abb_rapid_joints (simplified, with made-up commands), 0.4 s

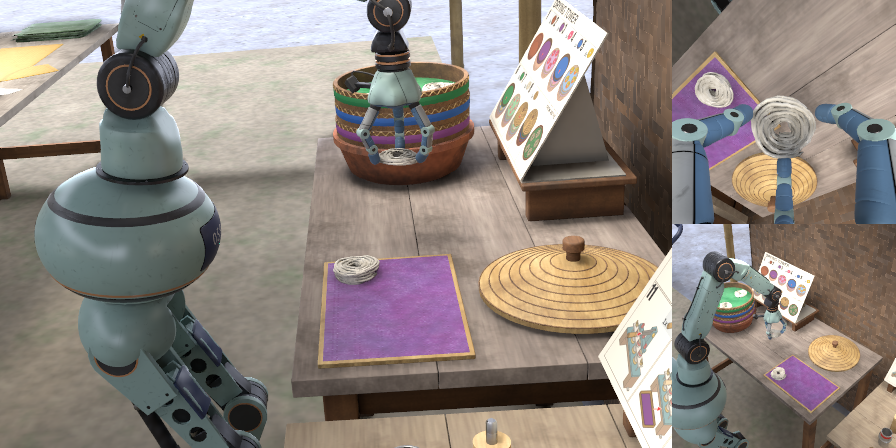R joints 5 17 114 0 42 -29, 425 -38 180, 0 -1 -100, 91 41 0, 73, tips 0 -44 146, 39 22 146, -38 22 146. Torso joints 287. Base. Camera 387 -1579 690, -5 92 -38, 100 2 -8
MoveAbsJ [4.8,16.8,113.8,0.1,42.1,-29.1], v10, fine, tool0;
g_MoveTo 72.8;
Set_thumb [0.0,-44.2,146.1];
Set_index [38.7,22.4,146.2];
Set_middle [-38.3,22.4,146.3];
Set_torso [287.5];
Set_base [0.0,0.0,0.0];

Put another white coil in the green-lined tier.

MoveAbsJ [-7.6,13.0,113.5,-1.4,46.5,-15.8], v300, fine, tool0;
g_MoveTo 57.9;
Set_thumb [0.0,-33.5,144.2];
Set_index [23.2,14.7,143.1];
Set_middle [-23.2,14.9,143.3];
